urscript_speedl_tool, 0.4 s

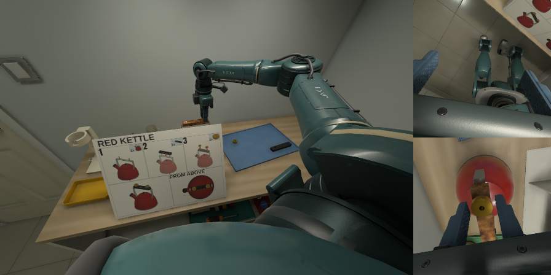R -12 368 538, -1 100 0, 29 1 -96, 35. L -363 66 66, 0 100 0, 82 0 57, 110. Base. Head -34 43. Camera 565, 0 68 73, 100 0 0

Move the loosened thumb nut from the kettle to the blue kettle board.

speedl(in_tool([0.001, -0.001, 0.000, -0.01, -0.01, 2.09]), a=5) # right
rq_move(174) # right
speedl(in_tool([0.000, 0.000, 0.000, 0.00, 0.00, 0.00]), a=5) # left
rq_move(0) # left
set_base([0.000, 0.000, 0.000])
set_head([0.00, 0.00])
